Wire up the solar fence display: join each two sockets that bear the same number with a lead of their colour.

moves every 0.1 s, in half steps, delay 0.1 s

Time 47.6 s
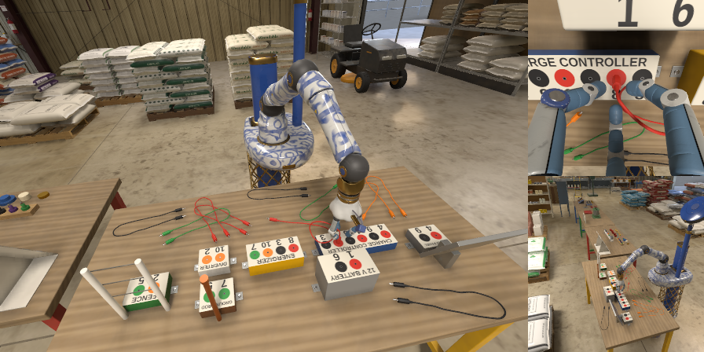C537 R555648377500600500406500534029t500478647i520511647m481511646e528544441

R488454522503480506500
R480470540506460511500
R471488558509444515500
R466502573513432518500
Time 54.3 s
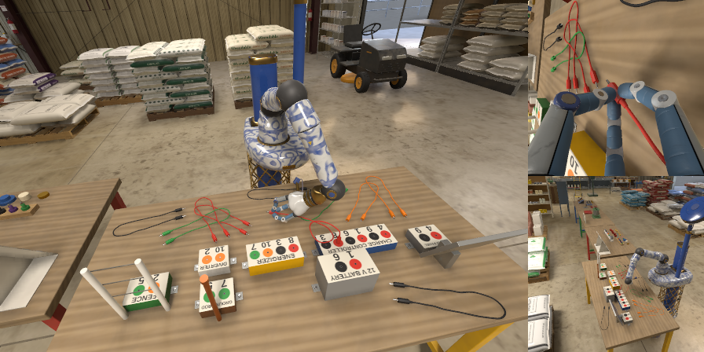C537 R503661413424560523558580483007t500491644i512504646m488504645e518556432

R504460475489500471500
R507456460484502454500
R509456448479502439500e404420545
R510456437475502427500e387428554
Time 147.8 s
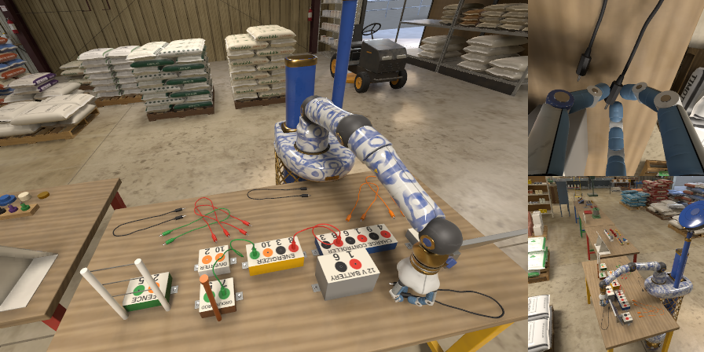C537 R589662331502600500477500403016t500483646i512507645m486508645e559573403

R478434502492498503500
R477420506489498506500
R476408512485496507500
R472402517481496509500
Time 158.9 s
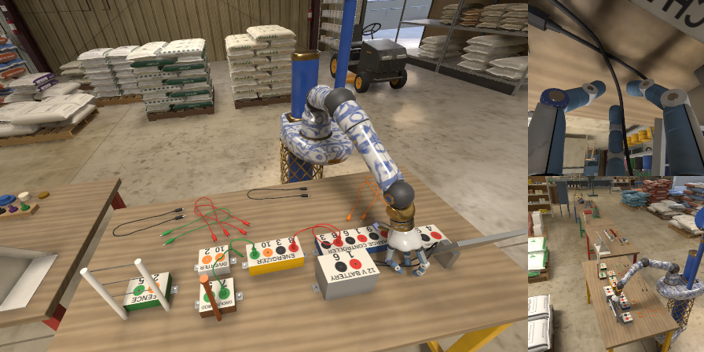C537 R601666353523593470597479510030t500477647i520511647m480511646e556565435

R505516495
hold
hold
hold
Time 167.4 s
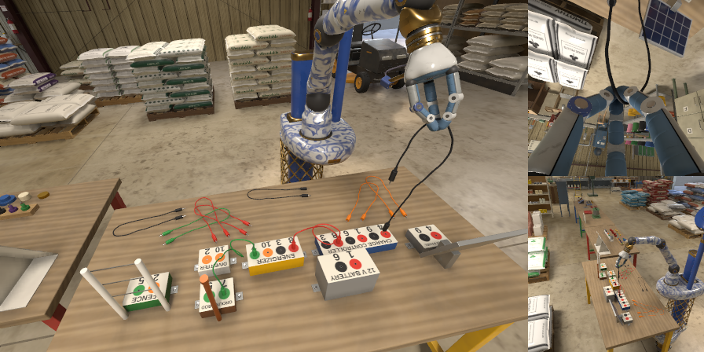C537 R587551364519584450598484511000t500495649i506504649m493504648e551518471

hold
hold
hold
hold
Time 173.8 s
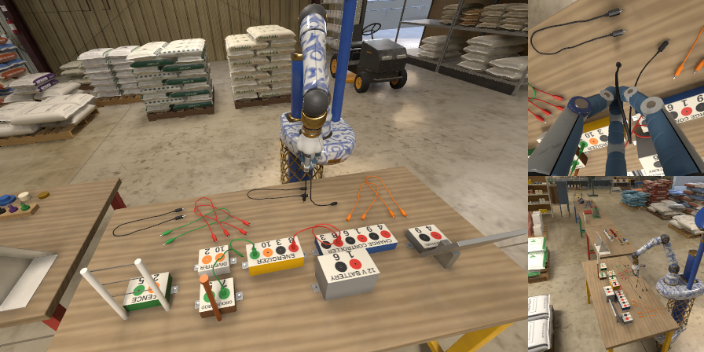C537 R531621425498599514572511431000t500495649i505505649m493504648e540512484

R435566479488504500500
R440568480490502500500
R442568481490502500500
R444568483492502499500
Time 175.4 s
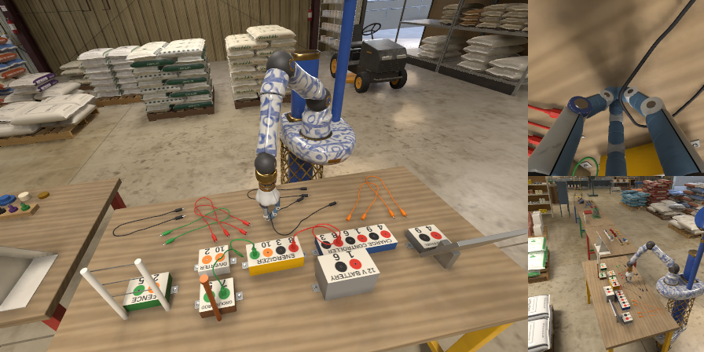C537 R496668414500600500570500428000t500495649i505505649m493504648e512541462

hold
hold
hold
Rt500504497i494494495m505497496
Rt500487499i509503498m491505499
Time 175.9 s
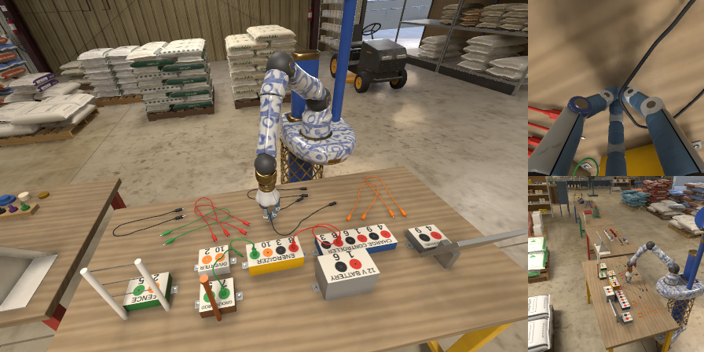C537 R496669414500600500570500428000t500495649i505505649m493504648e511542462

Rt500474499i522511498m479512499
Rt500478498i523513498m478513499
Rt500482499
Rt500492499
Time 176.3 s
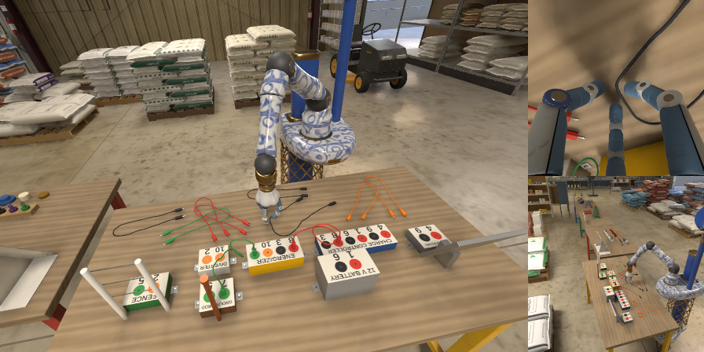C537 R496669414500600500570500428035t500474648i521512647m478513647e511542462

Ri504502500
hold
hold
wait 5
R504500501
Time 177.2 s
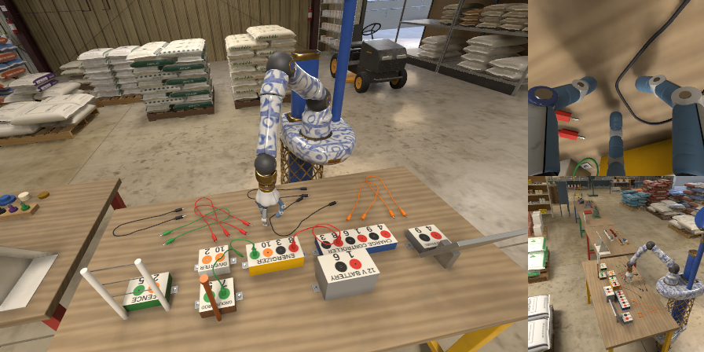C537 R496669414500600500570500428053t500466647i530517647m470517646e511542462

R509500503
R513500502
R517500503
R521500505
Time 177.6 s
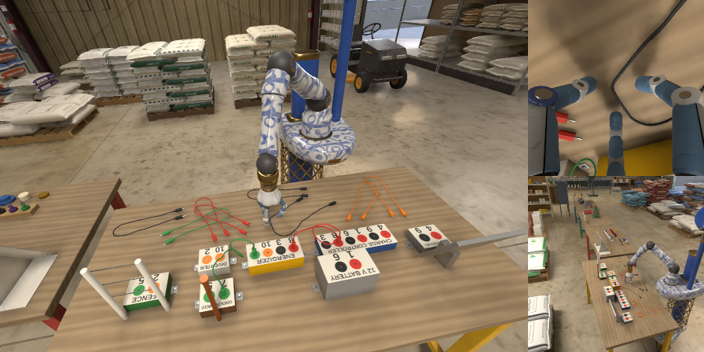C537 R498669415500600500570500428053t500466647i530517647m470517646e512541462

R521500505
R521498503
R519494503
R517484503
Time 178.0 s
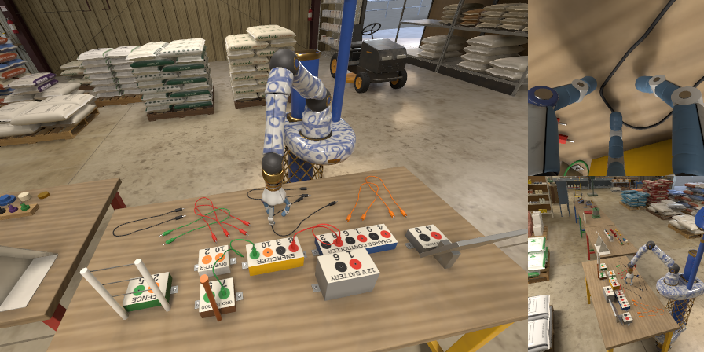C537 R502669415500600500570500428053t500466647i530517647m470517646e515540461

R515476504
R513470502
R513468502
R508460501
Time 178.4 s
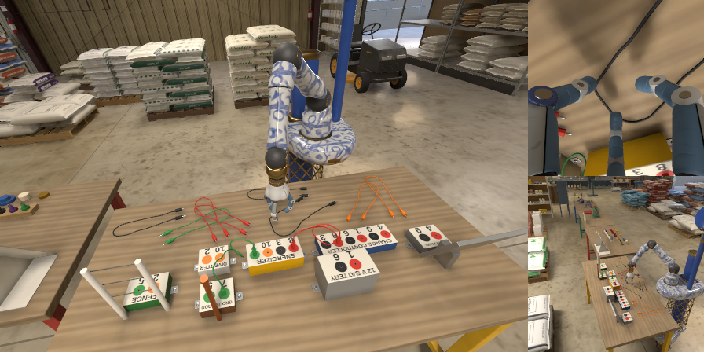C537 R505663416500600500570500428053t500466647i530517647m470517646e517536463

R504452499
R500446500
R500444502
R500452502
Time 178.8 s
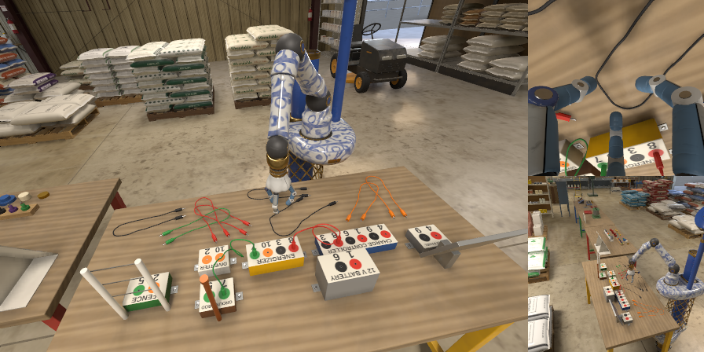C537 R506653416500600500570500428053t500466647i530517647m470517646e520530468

R500464500
R500480498
hold
hold
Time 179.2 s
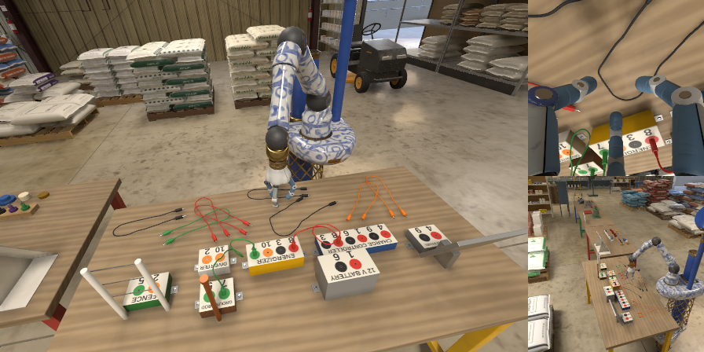C537 R506646416500600500570500428053t500466647i530517647m470517646e522526471

R506502501501510496500t500502500i499499500m501499500
R517502503505522491500t500507500i494496500m506497500
R527504506511538484500t500512500i490494500m510494500e487512494
R540508507517552479500t500505500i491495500m510494500
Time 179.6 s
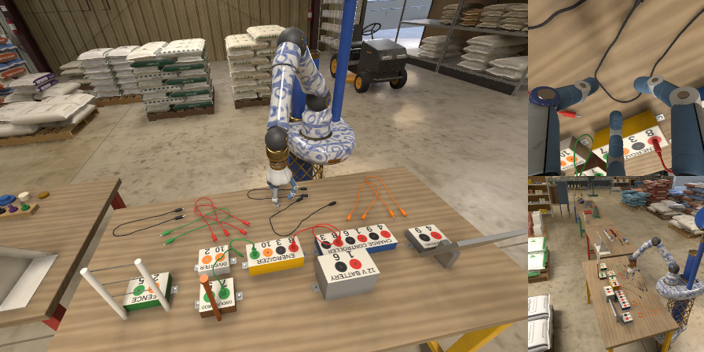C537 R509647417505600502561499421046t500470647i527515647m473516646e521526471

R548510510522564476500t500505500i495497500m504498500
R555510511528570475500t500501500i499499500
R557512511534570476500t500505499i495497498m504498499
R557512511537570478500t500502500i499499500m502499500
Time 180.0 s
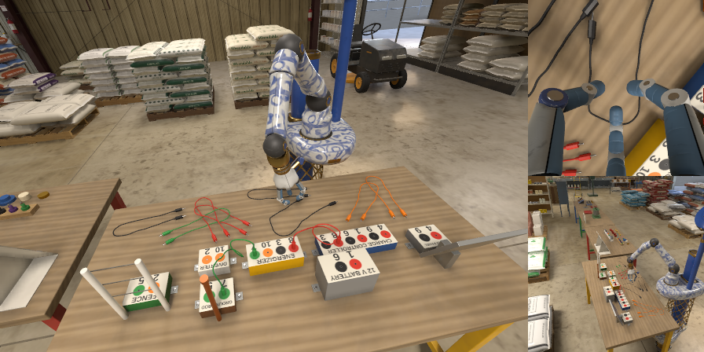C537 R520649419526596513518509402032t500476647i520512647m479512646e519530467

R559512510541568479500t500502499i497498499m503498499
R561512512547566480500t500499501i501501501m500500501
R561512512552564483500
R561512512555560487500
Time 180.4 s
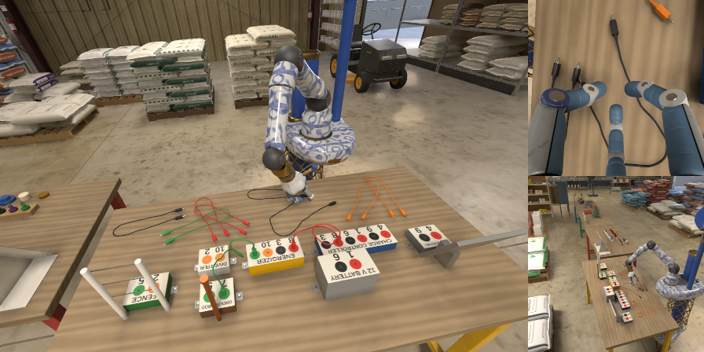C537 R533651422548584524472541413027t500478647i518510646m481511646e518537461

R567514515557558488500
R573518514557552488500
R571526514551542491500
R561532512541532493500
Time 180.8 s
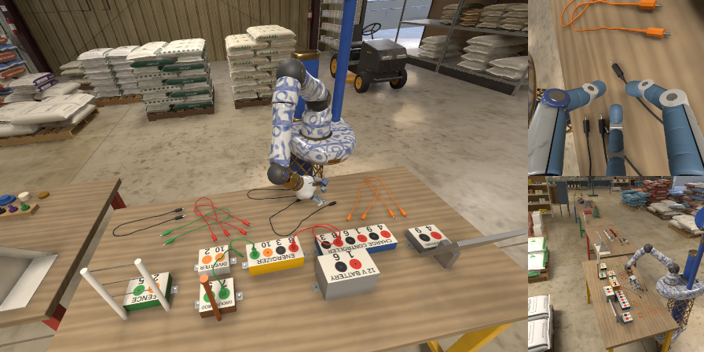C537 R549654425566568532449572454028t500478647i519511647m481511647e519545453

R540536509526518496500
R519538505512508498500
R506532501504504499500
R500520500
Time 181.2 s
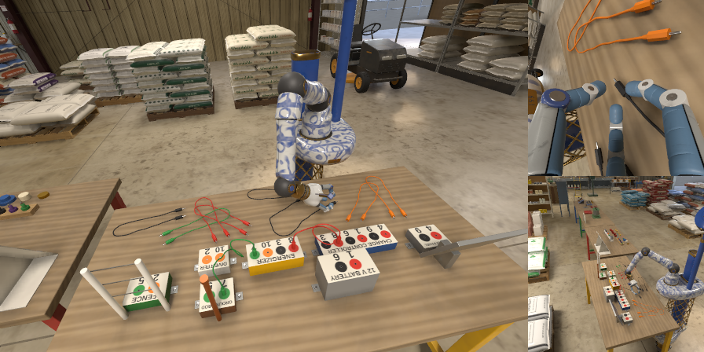C537 R557662427572560535446580474028t500478647i519511647m481511647e520554448

R500510500
hold
hold
hold
R506508513
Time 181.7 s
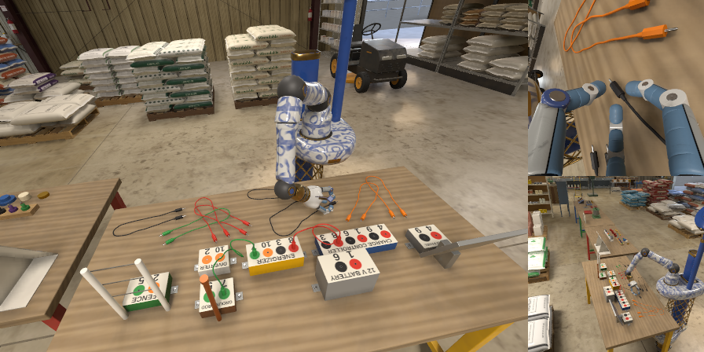C537 R557664427572560534446580474028t500478647i519511647m481511647e520557447

R514516524500502500500
R517522526
R514524520
R510522512
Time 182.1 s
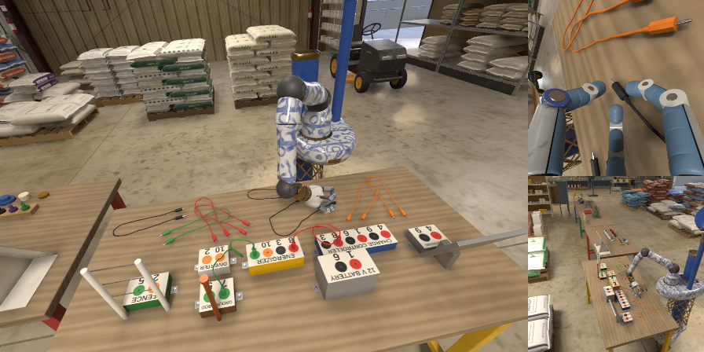C537 R559667431572560534446580474028t500478647i519511647m481511647e519557447

R507518505
R504510501
hold
Ri501504501m499504501
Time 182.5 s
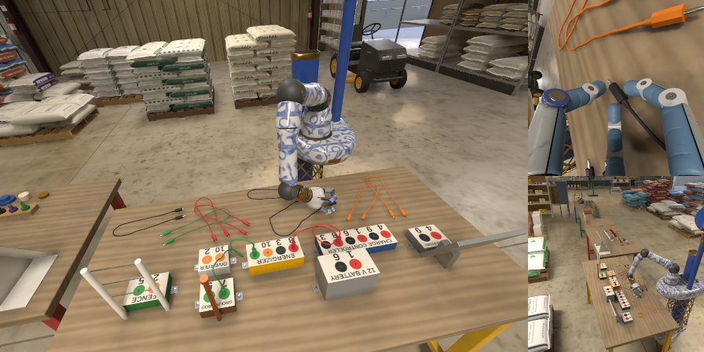C537 R560670432573560534446580474026t500478647i518508646m482508646e519559446

Ri501505501m499505501
Rt500504500i498503501m502503501
R500504500t500510500i493499501m506500501
R500506500t500502499i499502500m502502500
Rt500506498i493499498m507499498
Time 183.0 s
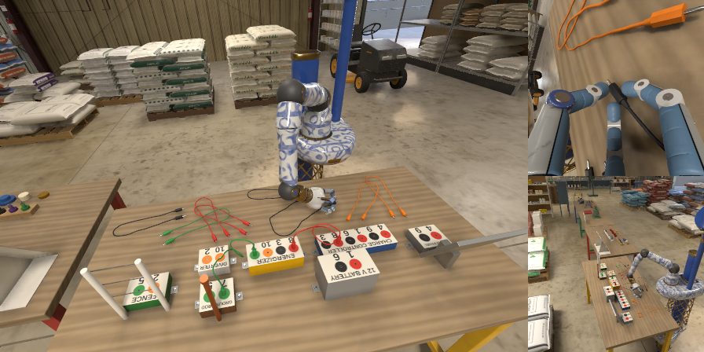C537 R560671432572560534446580474017t500484647i515506646m484506646e519559446

R500504500t500508496i489497495m511497495
R500504500t500510496i488496495m512496495
Ri490497496
R500502500
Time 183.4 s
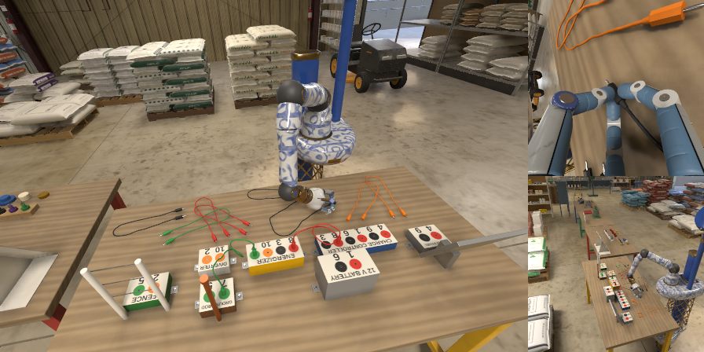C537 R560671432573560534446580474008t500490644i512503645m488503645e519560446

Ri490498496
Rt500503499
R500500500
R500492500m510499496
R502484500
R502476500m511498496
R500470500i489498495
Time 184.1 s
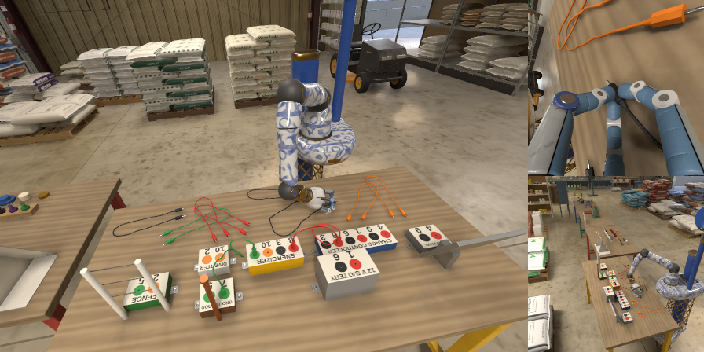C537 R560670432572560534446580474008t500491644i512504645m488504645e519559446

R498466500
R500466500m511498495e498472514
R500478502
hold
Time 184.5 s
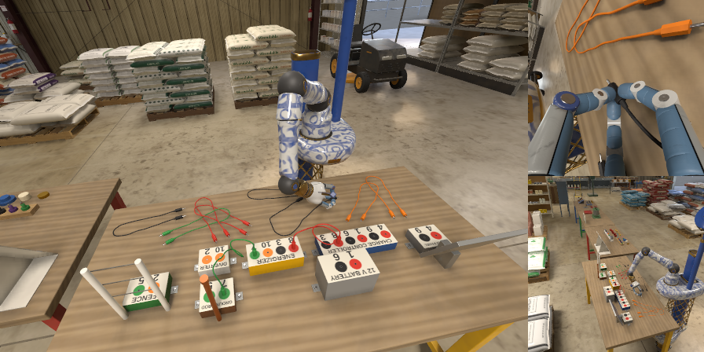C537 R560663432572560534445580474007t500491644i512504645m488504645e520553449

Rt500501499
hold
R500498500m512498494
R502492498498500502500
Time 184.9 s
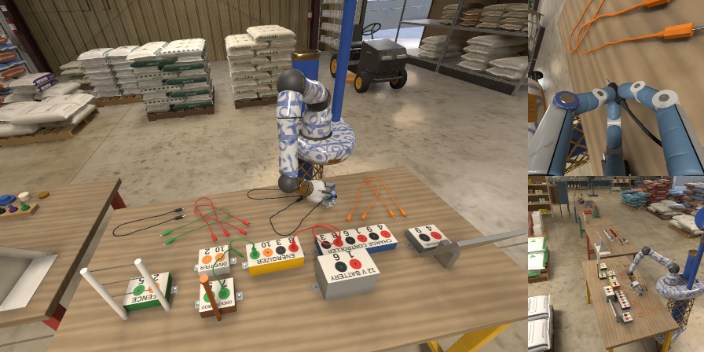C537 R560662432573560534446580474007t500491644i512504645m488504645e520552449

R507482495495500505500t500501500
R526470483484498511500
R546462470473494521500i488498495
R569462454459488533500
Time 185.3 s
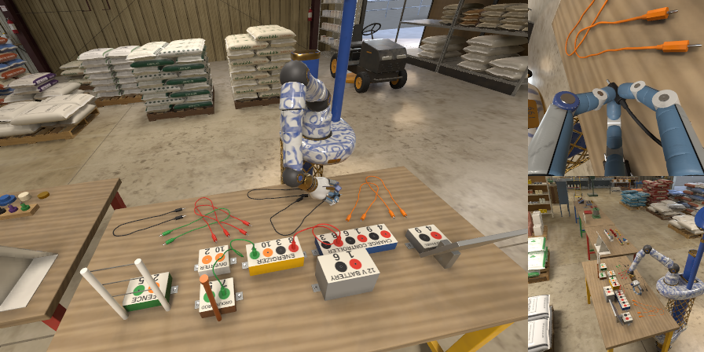C537 R564658430568567529441574467007t500491644i512504645m488504645e522547451

R587464441447484544500
R596466433444482550500
R600468430444480552500
R599470428446478554500
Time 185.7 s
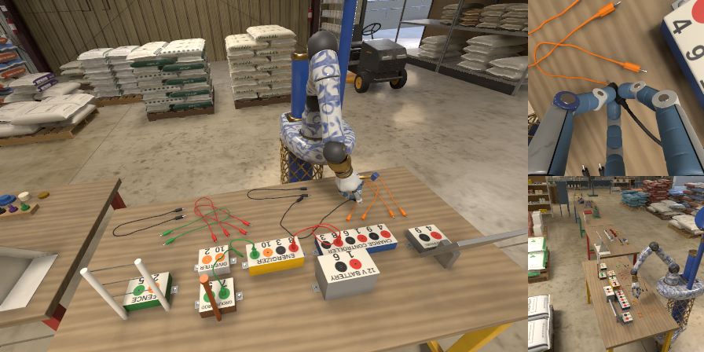C537 R582651416539592505429534438007t500491644i512504645m488504645e544529458

R601470428449478557500i488498494m512499494e664478543
R605470427453478559500e668502545
R605470423455480558500e674526545
R602470422460482553500e668550545
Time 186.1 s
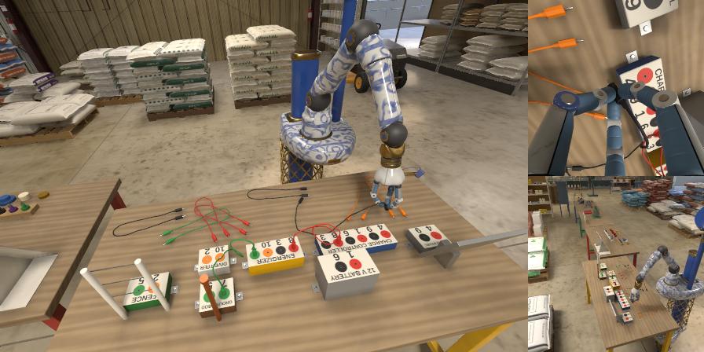C537 R603645400503597475438482423007t500491644i512504645m488504645e577524466

R599472424466484548500e646568536
R586482435474488541500m513499494
R568496446481492532500
R542516462487496520500i488498494
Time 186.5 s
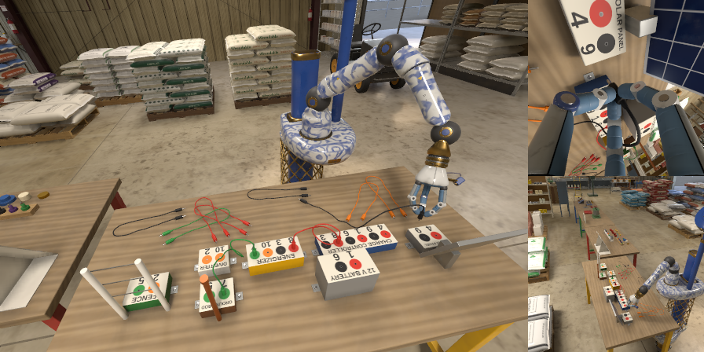C537 R623639385478586454458450425007t500491644i512504645m488504645e605536473

R521534478492498512500t500500501
R507542491
R499544496
R498534500t500500499
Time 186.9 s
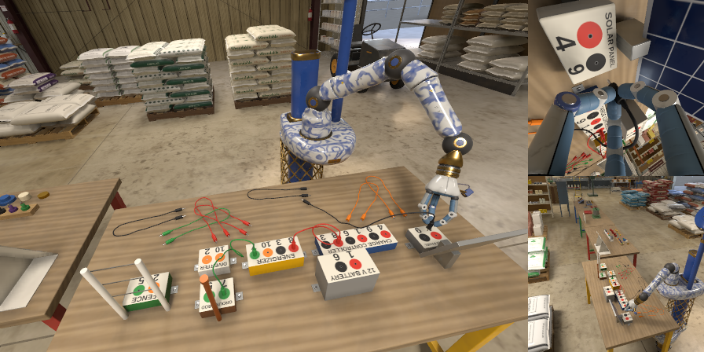C537 R627646381473582450463443427007t500491645i512505645m488504645e614547471

R498522500
hold
hold
hold
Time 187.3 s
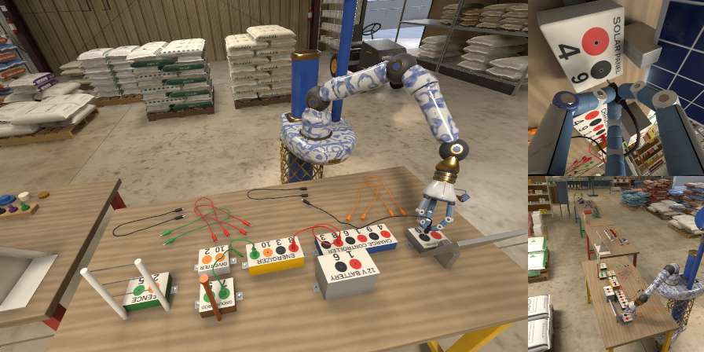C537 R627650381473582450463443427008t500491644i512504645m488504645e616550471

R502506502
R507512503i488499494
R509512503
R506512501
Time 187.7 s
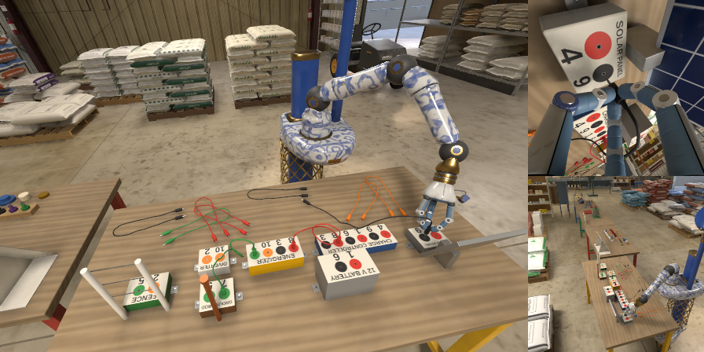C537 R628652381473582450463443427008t500491644i512505645m488504645e616551471

R502512502t500499501
R500510500
R500508500
R500508500t500504498i490497496m510497496
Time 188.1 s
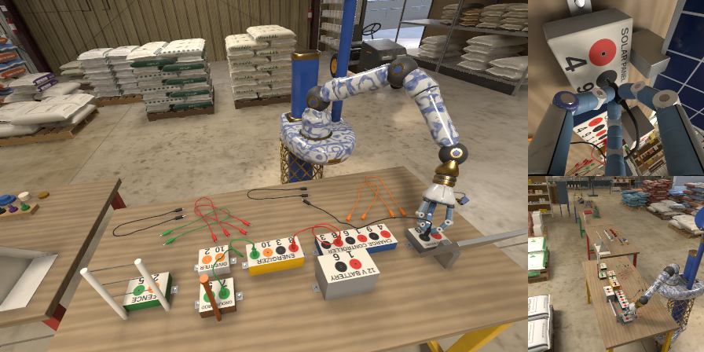C537 R628654381473582450463443427008t500490645i512505645m488504645e617553470

R500506500
Rt500503498m510497495
Rt500501499
Ri489497495m511497495
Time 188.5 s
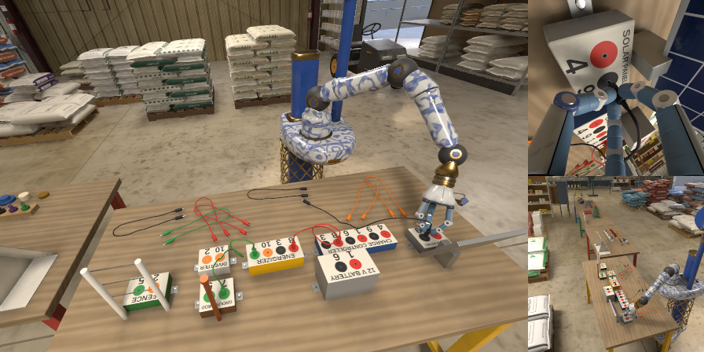C537 R629655381473582450463443427007t500492643i512505645m488504645e618554470

hold
R500504500t500501500
R500506500
R498506500
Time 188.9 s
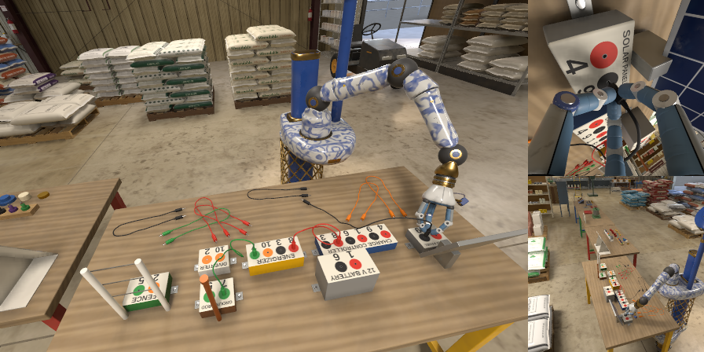C537 R629655381473582450463443427007t500491644i512505645m488504645e618554470

R498506500m511498495
hold
hold
R496504499500472500500
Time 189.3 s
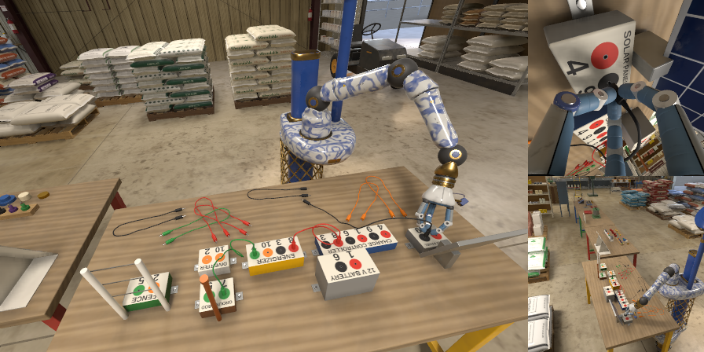C537 R629656381473582450463443427007t500492644i512505645m488504645e618554470

R492506499500442500500i488497494
R490504502500430500500
R492502501502434500500
R496502501502458498500
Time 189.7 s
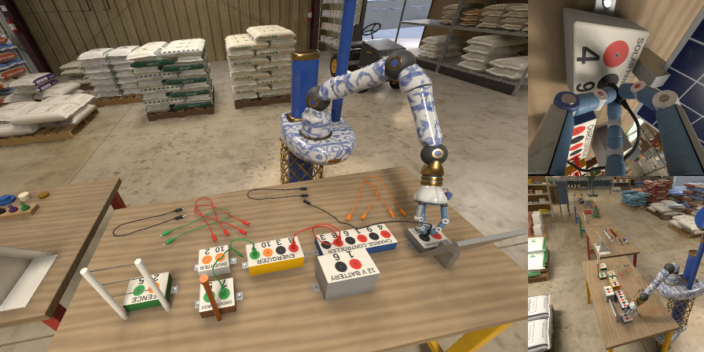C537 R628656381494582443494443418007t500492644i512505645m488504645e614548471

R498502500t500499500
R500502500500498500500m511499495
hold
Rt500501500i490498495m509498496
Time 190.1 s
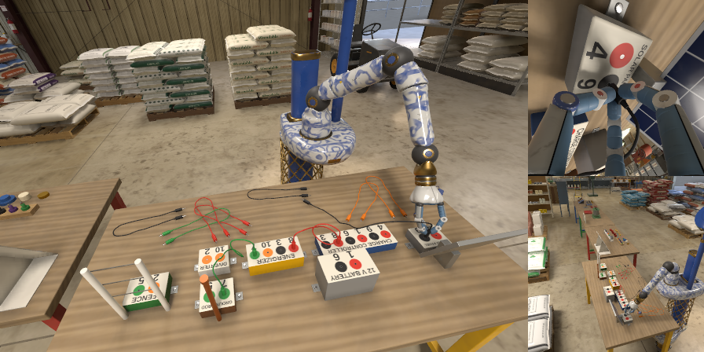C537 R628656381501582443504443418008t500491644i512505645m488504645e611545470

Rt500501500i496499498m504499498
R500500500t500499500i501500500m500500501
Ri501501500m499501500
Rt500497500i501501500m499501500
Rt500497500i502501500m499501499
Rt500496500i503502500m497502500
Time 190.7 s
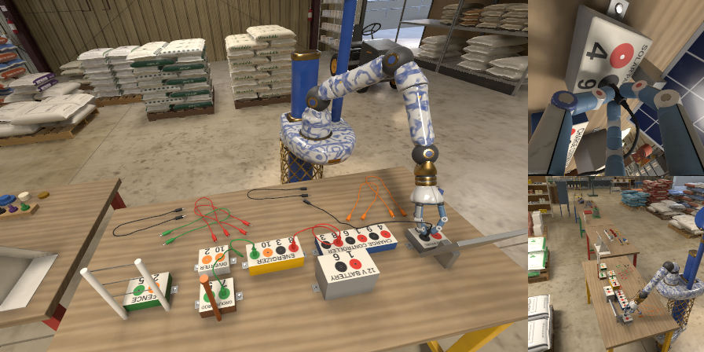C537 R628656381501582443504443418012t500489644i514506645m486505646e611545470

Rm497503500
Rm498502500
Rt500498500
Rt500496502i501502501m499502501
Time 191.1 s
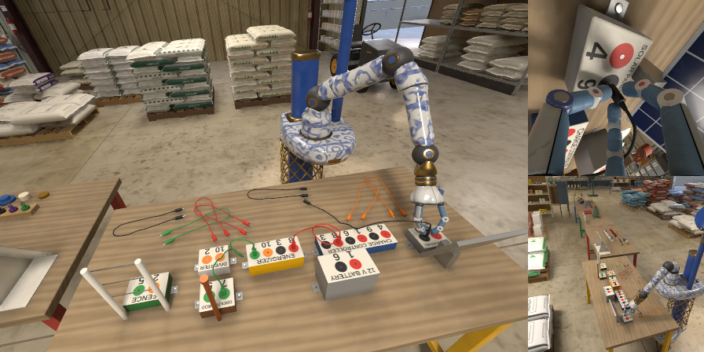C537 R628656381501582443504443418018t500486644i517507645m483507645e611545470

Rt500495502
Rt500496502i501502501m499502501
R500498498512500500500t500497501
R499492496527500502500i501501500m499502500
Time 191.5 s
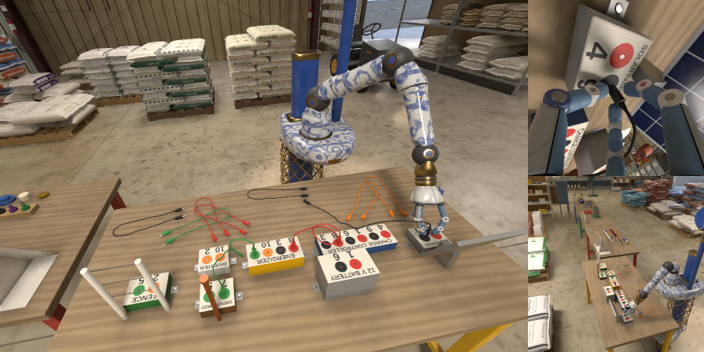C537 R628656382501583444504444417023t500481646i517509646m482509646e611545470

R498484490536500500500
R500480490542500499500
R502480489547500500500i500501500
R500482490549500500500
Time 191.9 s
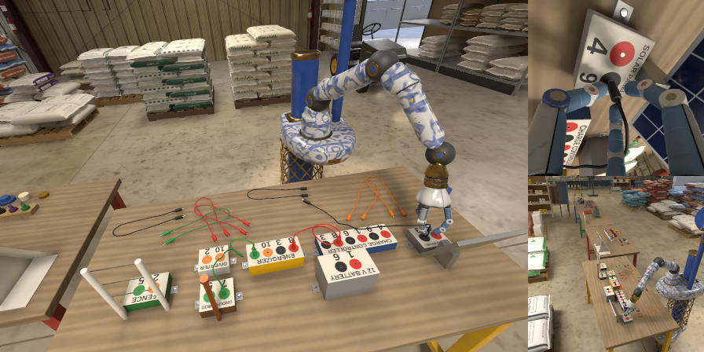C537 R628654381499595468504468405026t500479646i518510646m482510646e592544455

R501486492546500498500
R499488492540500497500
R499492496526500498500
Rm500500501
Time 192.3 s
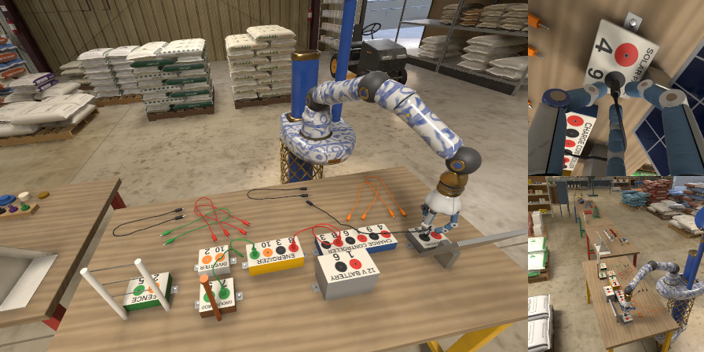C537 R628652380500600498504498400026t500479646i518511646m482510646e585556444

hold
hold
Rm501500500
Rt500504500i496498500m505497499
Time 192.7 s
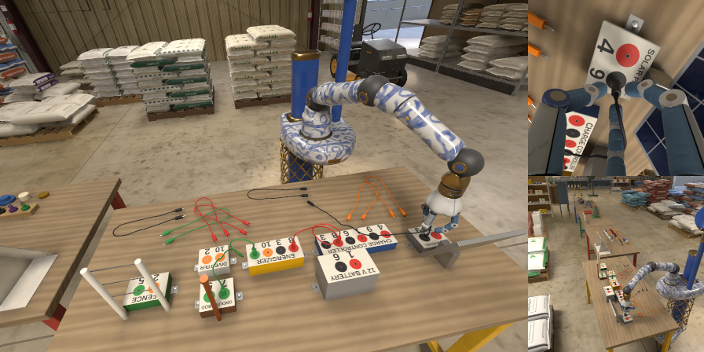C537 R628652380500600500504500400026t500479646i518511646m482510647e585559443

R498500498
R498502498t500504500i496498500m505497500
Rt500504500i496497500m504498500
R500502500t500504500i496497500m504498500
